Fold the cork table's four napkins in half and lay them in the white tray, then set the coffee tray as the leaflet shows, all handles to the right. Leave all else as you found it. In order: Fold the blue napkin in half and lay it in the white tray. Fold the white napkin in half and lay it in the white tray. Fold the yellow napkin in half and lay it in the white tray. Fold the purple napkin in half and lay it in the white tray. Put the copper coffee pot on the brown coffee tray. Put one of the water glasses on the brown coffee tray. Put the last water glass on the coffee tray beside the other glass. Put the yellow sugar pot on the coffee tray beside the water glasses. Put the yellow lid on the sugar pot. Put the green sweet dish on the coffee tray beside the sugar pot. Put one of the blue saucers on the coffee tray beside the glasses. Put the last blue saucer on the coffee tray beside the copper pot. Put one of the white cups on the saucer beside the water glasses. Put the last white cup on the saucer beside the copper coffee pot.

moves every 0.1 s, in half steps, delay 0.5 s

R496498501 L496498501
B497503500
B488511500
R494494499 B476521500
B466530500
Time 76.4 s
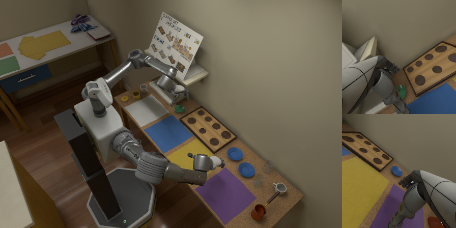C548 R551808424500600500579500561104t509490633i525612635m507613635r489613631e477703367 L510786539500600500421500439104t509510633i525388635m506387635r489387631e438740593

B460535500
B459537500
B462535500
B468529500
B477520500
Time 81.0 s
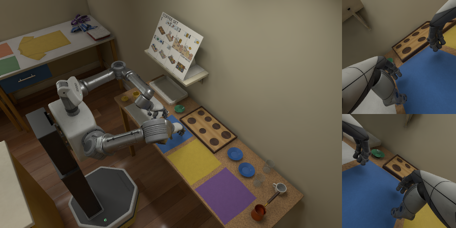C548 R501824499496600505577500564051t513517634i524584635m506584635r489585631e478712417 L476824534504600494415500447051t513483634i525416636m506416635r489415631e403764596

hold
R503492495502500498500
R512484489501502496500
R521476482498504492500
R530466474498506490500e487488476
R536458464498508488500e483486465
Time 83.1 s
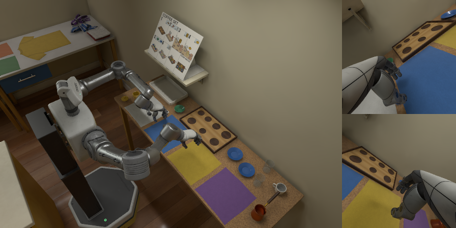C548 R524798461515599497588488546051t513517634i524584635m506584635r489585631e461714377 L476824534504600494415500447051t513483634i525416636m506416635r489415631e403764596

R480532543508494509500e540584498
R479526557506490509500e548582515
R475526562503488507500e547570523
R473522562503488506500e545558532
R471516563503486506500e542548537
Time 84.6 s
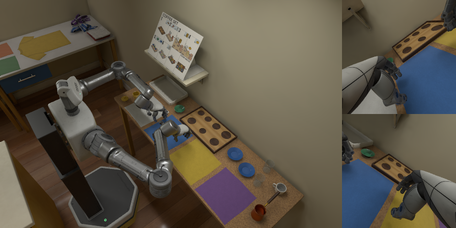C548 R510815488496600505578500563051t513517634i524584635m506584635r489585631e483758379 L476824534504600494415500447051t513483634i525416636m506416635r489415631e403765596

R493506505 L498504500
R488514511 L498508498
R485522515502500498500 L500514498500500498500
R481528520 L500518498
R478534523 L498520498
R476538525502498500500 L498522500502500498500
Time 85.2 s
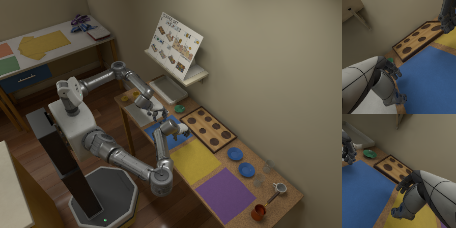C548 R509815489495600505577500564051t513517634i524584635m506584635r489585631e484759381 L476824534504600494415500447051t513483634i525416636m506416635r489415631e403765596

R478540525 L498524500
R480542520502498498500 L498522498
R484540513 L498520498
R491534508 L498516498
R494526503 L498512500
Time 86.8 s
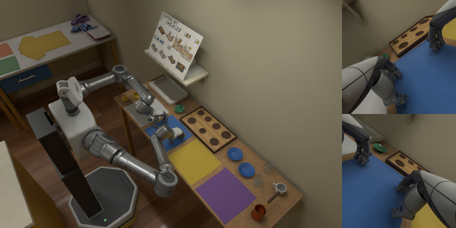C548 R501836499497600507576498565051t513517634i524584635m506584635r489585631e488780389 L476836534505600495415502447051t513483634i525416636m506416635r489415631e404772595

R496500501 L498504498
R498502500 L498504498
R498502500
R498502500
R498504500 L498506498
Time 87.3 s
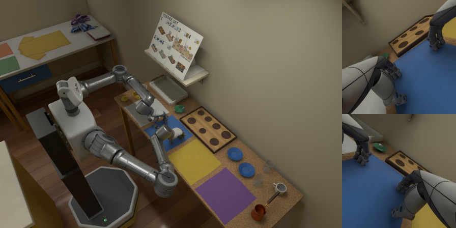C548 R501836499497600507576498565051t513517634i524584635m506584635r489585631e488780389 L476837534505600495415502447051t513483634i525416636m506416635r489415631e403772595

hold
hold
hold
R498502500 L498504498
R498504500
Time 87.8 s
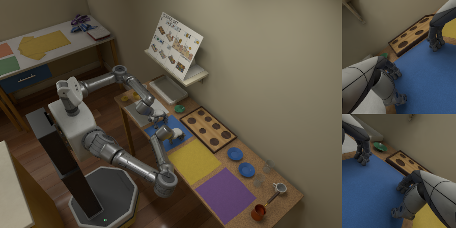C548 R501837499497600507576498565051t513517634i524584635m506584635r489585631e488781390 L476837534505600495415502447051t513483634i525416636m506416635r489415631e404773594

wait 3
L498506498
Lm501501500
Rt500501500
Rm500499500
hold
hold
Rt501504500i500497500m500497500r500496500 L498504498t501497500i500504500m500504500r500504500
Rt501505500i500495500m500495500r500495500 Lt501495500i500505500m499505500r500505500
Rr500495500 Li500505500r500505500
Ri500495500m500495500r500495500 Li500505500m500505500r500505500
Rt501505500i500495500m500495500r500495500 L498506500t501495500i500505500m500505500r500505500
Ri500495500m500495500r500495500 Li500505500m500505500r500505500
R498506500t501506500i500495500m500494500r500495500 Li500506500m500505500r500505500
Rt500501500i500495500m500494500r500495500 Lt501494500i500506500m500506500r500505500
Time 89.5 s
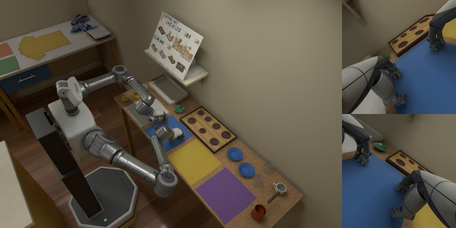C548 R501837499497600507576498565049t513517634i524581635m506583635r489582631e488781390 L476837534505600495415502447048t513482634i525419636m507417635r489418631e404773594

Ri500495500m500499500r500495500 Lt500498500i500506500r500505500
R498504500i500495500m500499499r500495500 L498504498i500506500m500502500r500505500
Ri500495500r500495500 Li500506500r500505500
Ri500495500r500495500 L496506499i500506500r500505500
R498506500i500495500r500495500 Li500506500r500505500
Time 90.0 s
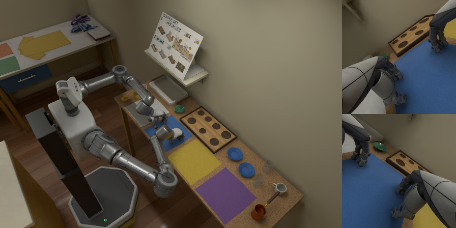C548 R501837499497600507576498565042t513518634i524574635m506579636r489574631e488781390 L476837534505600495415502447041t513481634i525428636m507421636r489426631e404773594

Ri500495500r500495500 Li500506500r500505500
R498504500i500495500r500495500 Li500506500r500505500
Ri500494500r500495500 Li500507499r500505500
Ri500494500r500494500 Lt501496500r500503500
R498506500i500494499r500494500 Lt502484497i498507497m500505498r500499500
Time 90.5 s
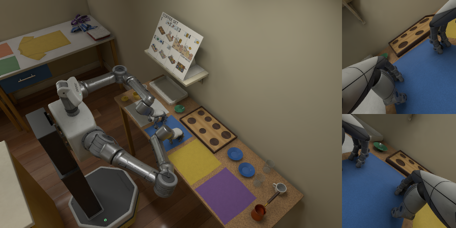C548 R501837499497600506576498565038t513518634i524565636m506578635r489566631e488781390 L477837534506600495415502447036t513481634i525437636m507422636r489435631e404772594

Ri500494499r500494500 Lt503472494i497511495m500509498
Rt502516498i499494498m500497500r500506500 L498506500t504466490i496514493m500512497r500499500
Rt503528494i497490495m500493498 L498506500t502477492i497511495m500510498r500501500
R498504498t504538490i496486493m500490497r500506500 Lt501480493i496512494m499509498r500503500
Rt502526491i497488494m500489497r500499500 Lt501481493m499507499r500504500
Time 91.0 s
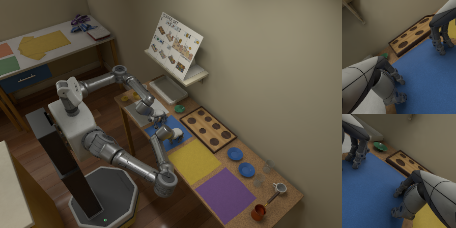C548 R501837499497600506576498565034t513518634i525557636m506578635r489557632e488781390 L476837534506600495415502447030t513481634i525447635m507421636r489442632e404772594

R496502499t501519493m500492498r500497500 L496504501t501480492i495513493m500506499r500505500
R498498500t501518493m500494499r500496500 L498498500t502479491m500505499r500505500
Rt501519493i496487494m499494500r500496500 Lt502479491r500504500
R498498500t501520492r500496500 Lt502479491m500503500
Rt501520492i496486493m500496500r500497500 Lt502479491
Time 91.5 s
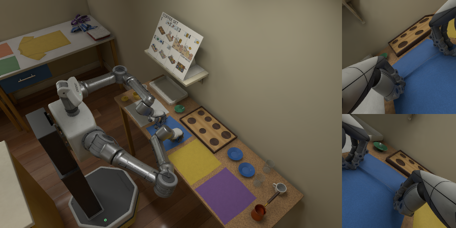C548 R502838499497600507576498565006t517538631i523547633m507573633r489560632e488781390 L477838533505600495415502447001t517459631i525452634m506433633r489442631e404773594

Rt502521491i496485492m500496499r500497500 Lt502480491
Rt499493503i501503501m500505503r500499500 Lt502480491i495516492m500502499
Rt499497503i501501500m500502503r500499500 Lt502480491
Rt500500502m500499502 Lt502480491
Rt500503501m500498501 Lt501480491
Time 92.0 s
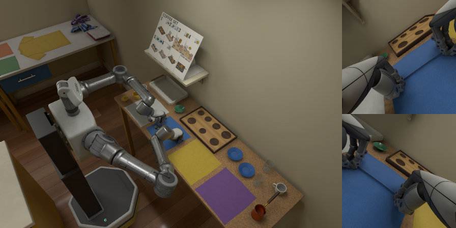C548 R502838499497600507576498565000t517541631i524549634m506563633r489554631e488781390 L477838533505600495415502447000t518457631i525450634m506440632r489448632e404773594

Rt501504501m500496501 Lt501480491
Lt501480491
R498500498t501506500m500495500 L496496501t501480491
R496496499t501507500i499502501m500500499 L496492501t502480491
R496488499500500500500t501507499 L496484501502500498500t502480491
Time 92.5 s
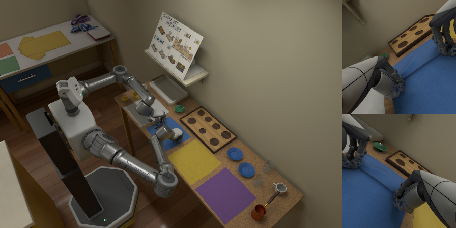C548 R502838499497600507576498565001t517540634i525551635m506562635r489552632e488781390 L477838533505600495415502447000t518456631i524449635m506441632r489449631e404773594

R496480499t501509497i498496499m500496499 L496478501t502480491m500501500
R496474499502500498500t502519492i497488495m500492498 L496474501t502480491
R498470500t503529486i496482492m500489496 L496470499t502480491
R498470500t504531484i495481491 L496470499502500498500t502480491
R498476500t504530485 L496476501t499503503i501501500m500497504
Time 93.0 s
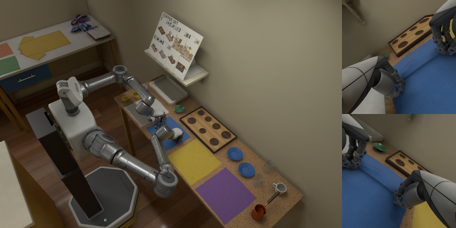C548 R502837499497600507576498565000t517543635i526554636m506560636r489552632e488781389 L477837534505600495415502447000t518456631i524448635m506442632r489449631e404772594

R498486500t504530485 Lt499501503m500498504
Rt503529485i493483492 L498496500m500501502
Rt503529485 Lt501495500m500505500
Rt503530485m499490495 Lt501492498i498502499m500502499r500496500
Rt503529486 L496498501t500495498i498501499
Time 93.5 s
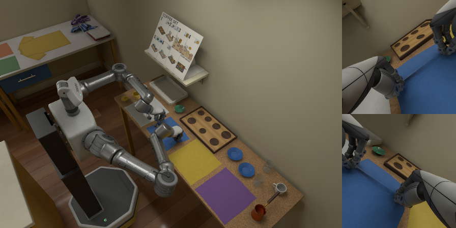C548 R501831499498600508576496565000t518547634i524555636m507557635r489552632e488777389 L476831533507600496415504447000t518456631i524448635m506442632r489449632e404768595

Rt503528486 Lt500496499
Rt503527486 Lt500497499
Rt503527486
Rt503527486 Lt500497499
Rt502522489i492487494 Lt500497499
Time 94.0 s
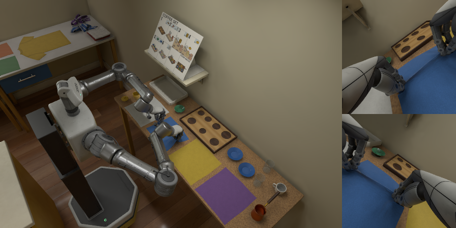C548 R502829499498600508576496565000t518550633i529553635m507557635r489552632e488776389 L476829534507600496415504447000t517456634i526446636m506444635r489448631e404767595

Rt501518491i493492497m499490493r500499499 Lt500497499
Rt497493502i497514503m499484480r500491491 Li500503499
Rt494470505i497535503m500485461r501483469
Rt491446501i495547500m501493453r501490452 Lt500498499
Rt493455500i494538497m501501463r500502457
Rt496470495i495523495
Rt498485496i496513496 Li499502499
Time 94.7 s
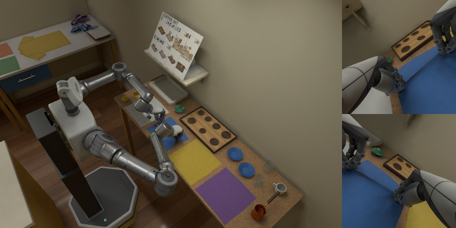C548 R502829499498600508576497565000t519551633i526557637m506555634r489551631e488776389 L476829534507600496415504447000t518455634i525445636m506443634r489445632e404767595

Ri497509497m500501499r500502497
Rr500502497
Rt500499500 Lt499503501i500495502m500502498
Lt496519503i501480504m499511486r500508492
Lt495530504i498463503m499515466r500518472
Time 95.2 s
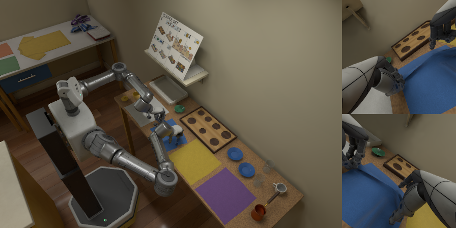C548 R502829499498600508576496565060t510498635i519603637m506546581r489541575e488776389 L476829534507600496415504447000t518455634i526445636m506443634r489445632e404767595

Lt493542500i494460499m501508457r500514452
Lt494536496i493469496m501499467r500501453
Lt496524495i494479495m501497485
Li496488496
Lm500498496r500499498
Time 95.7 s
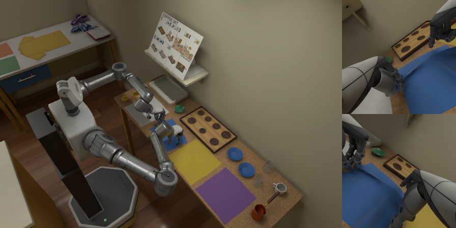C548 R502829499498600508576497565072t509490633i516609635m506547580r489543571e488776389 L476829534507600496415504447003t517461635i526436638m506448629r489448629e404767595

hold
Rt501504501i500501500 Lt501496501i500498500
R500496502500494500500t501507501i500497500 L496498499t501492501i500501500
R503496504500488498500t502510501i500494500 L495498497t502490501i500505500
R505496503500480498500t502510500i500491500 L495498493t502490500i500509500
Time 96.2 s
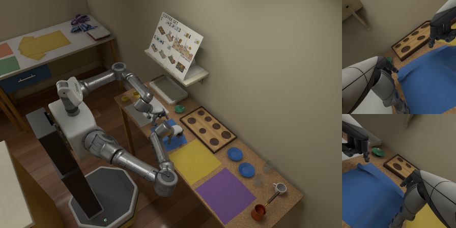C548 R502829499498600508576496565072t509490633i516609635m506547580r489543571e488776389 L476829534507600496415504447070t509509633i517392636m507455584r489457572e404767595

R507498505500474498500t502510500i500491500 L492498491500498500500t502490500i500510500
R509498506500470498500t502510500i500490500 L490498490500498502500t502490500i500510500
R512498508500466498500t502510500i500490500 L489498488t502490500i500510500
R512496508500464498500t502510500i500490500 L491498487502498502500t502490500i500510499
R512494508500464498500t500502500i500497500 L492498489t500498500i500501500
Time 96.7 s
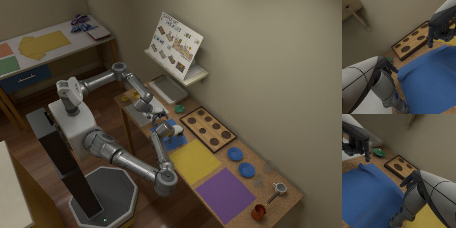C548 R502829499498600507573496568062t510497634i516605636m506547580r489543571e488775388 L476829533507600496415504447062t510502634i517395636m507453580r489457572e404767595

R512496508500464498500t501511499i501489499m500500498r500500498 L490498490t501488499i501510499m500500498r500499498
R512496508500466498500t500499500i500498500m501500500r501500500 L490500490500498502500t500501500i500503500m500500501r500499500
R510496508500466498500t500501500i499499500m500500501r500500501 L490500490t500499500m500500501
R509496506500464498500m500500501r500500501 L491500487
R512496508500464498500 L492502489502498502500
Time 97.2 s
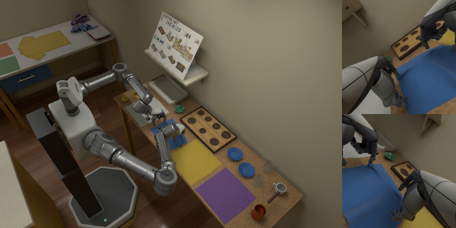C548 R505829501498600506550496586038t513514634i516589636m506547580r489543571e488770387 L474829530506600497416503446038t513486634i517412635m507453580r489457572e406767593

R512496508500466498500 L492504491
R512496508500466498500 L493508495
R512496508497464496500 L495510497
R510496508497464496500 L498512498
R507498507500466498500e514504532 L498512500
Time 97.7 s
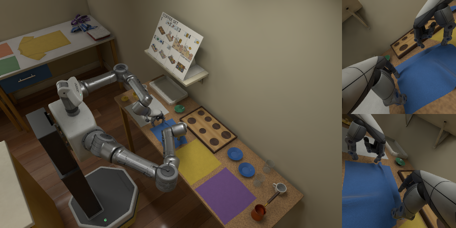C548 R509829503498600504519496598032t513517634i516584635m507547580r489543571e490765390 L472829528505600498417503445032t513483634i517416635m507453580r489456571e407767591

R507506507500472498500 L496512499
R505516505500480498500 L496510499
R503524504500488500500 L496510501
R500526500 L498508500
R498522498 L498506500
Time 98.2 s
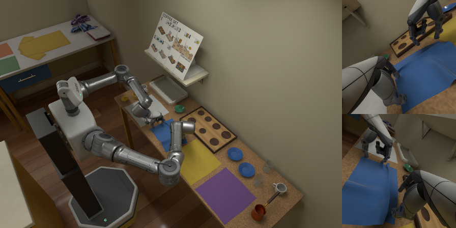C548 R513829505499600503485497599032t513517634i516584635m507547580r489543571e493764396 L472832526504600499417503444032t513482634i517416635m507453580r489456572e409768589

R496516501
R496508501 L496500501
hold
hold
hold
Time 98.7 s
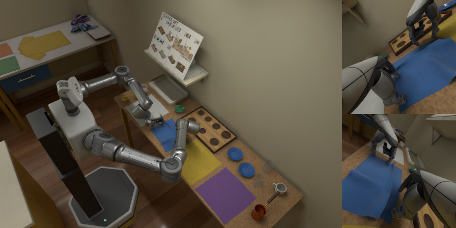C548 R515834506499600503469497595032t513517634i516584635m507547580r489543571e495767401 L471836526504600499417503444032t513482634i517416635m507453580r489456572e409770589

R498500500 L498500500
L498502500
R496500501 L498504500
R496500501 L498504500
R498500500 L498504500
R498500498 L498504498
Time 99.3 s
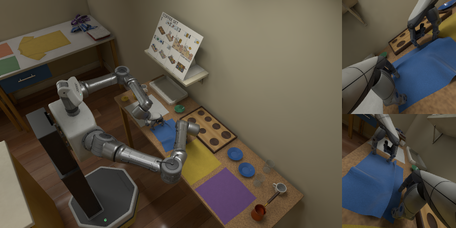C548 R515836506499600503469497595032t513517634i516584635m507547580r489543571e495768401 L471836526504600499417503444032t513482634i517416635m507453580r489456572e409770589

R498500498
R498502500
L498504500
R498500500
Lt500501501
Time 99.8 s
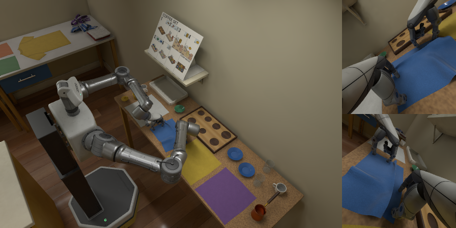C548 R515837506499600503469497595032t513517634i516584635m507547580r489543571e495769401 L472837526504600499417503444032t513482634i517416635m507453580r489456572e409771589

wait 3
Rt500501500
R500500502500498500500 L494504499t500502500
R503502506500496498500 L491502496500498498500
R506502511500492498500 L487504494500496498500
R509502515500490500500 L484504493
R509502517500488500500 L482504491500496500500t499505500
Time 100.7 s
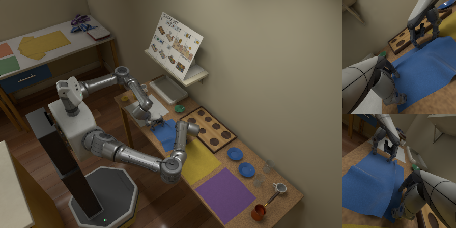C548 R515837506499600503469497595032t513517634i516584635m507547580r489543571e495769401 L471837526504600498417502444032t513482634i517416635m507453580r489456572e409771589

R512500518500486500500t500501501 L480504490500494500500t499507500
R514500518502486500500 L479504488500494500500t499508500
R514500518502486500500 L477504488502496500500t498509501
R512502518500486500500t500501500 L477504488502496500500t498510501
R512502518500486500500 L477504488500494500500t498510501
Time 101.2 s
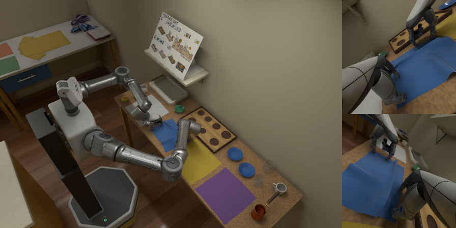C548 R516837508499600502464498593032t513517634i516584635m507547580r489543571e496770404 L469837525504600498418503443028t514478634i517416635m507453580r489456572e409771589

R512502518502486500500 L477506488500494500500t498511501
R512502518502486500500 L477506488500496500500t498511501
R511502516502486500500 L480506490500496500500t498513501
R509502515500488500500 L482506491500496500500
R507500513500492500500t500501499 L484506491t498513500
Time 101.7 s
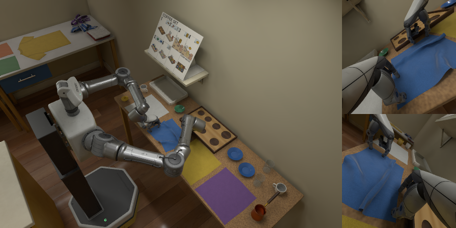C548 R520837512499600501453499588032t513517635i516584635m507547580r489543571e498773412 L465837522505600499421503438029t514479634i517416635m507453580r489456572e410772587

R504500511502494500500 L486506492502498500500t498514500
R501500506502496500500 L489506494
L491506496500500500500t498514500
hold
Rt500500501
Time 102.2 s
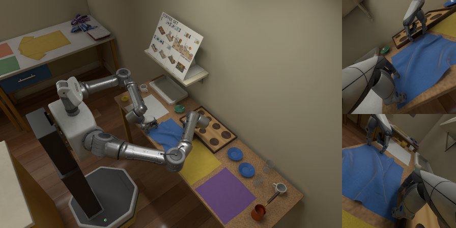C548 R523837515499600501444499583032t513518634i516584635m507547580r489543571e500775420 L461837520505600498424503435029t514480634i517416635m507453580r489456572e411773585

hold
L494504499
R498494500 L494502499t498511501
R496484499 L496498499e504488497
R491472494 L496492499t499501500i500503500e506476497
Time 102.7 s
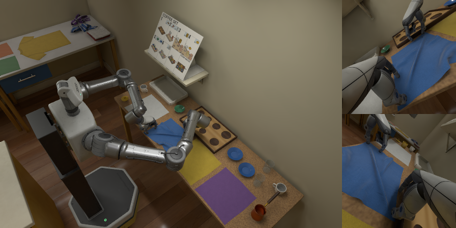C548 R524837516499600501442498581032t513518633i516584635m507547580r489543571e500775422 L460837520505600498424503435033t513483634i517416635m507453580r489456572e412773585

R485462487 L496486499t501485499i501512499m500500498r500500498e506470497
R483468487500510502500 L496480499t502472496i502521496m500500496r500500497e504472497
R486484491500524502500 L498478500t500498499i499495500m500500499r500501500e500482502
R488496490500532502500 L503482504t499507501m500500502
R488498488500534502500 L507484505
R485496485500534502500 L509484506
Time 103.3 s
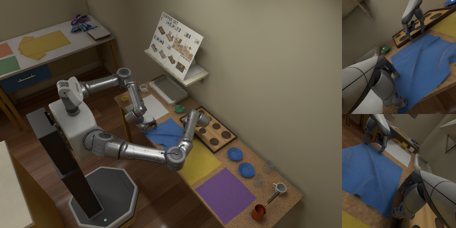C548 R524835516499600502442498581031t513518634i516584635m507547580r489543571e500774421 L460837520505600499424503435040t512491635i517416635m507453580r489456572e412770584

R480496483500534502500 L512490510t500501500
R480496483500534502500 L514494511
R480498483500534502500e490478467 L514496511498500500500
R482498483500534502500e488480468 L514498509
R482498483500534502500 L514498509
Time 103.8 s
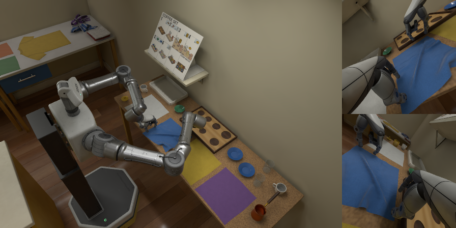C548 R521831513498600502461498592031t513518634i516584635m507547580r489543571e498770411 L460832520505600499424503435031t513482634i516416635m507453580r489457571e413765584

R480500481500534502500 L514498509
R480498483500534502500 L514498511498500498500
R480498483500534502500 L514498509
R480498483500534502500 L514498509
R480498483498534502500 L514498511
